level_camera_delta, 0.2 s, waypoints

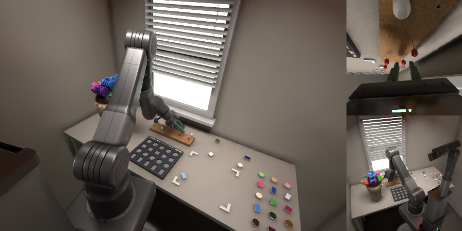R 96 615 777, 73 68 -8, 10 0 100, 28. Base. Camera 672, 4 56 83, 100 -6 0

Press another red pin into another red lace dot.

R499509500500500500500 B500500500
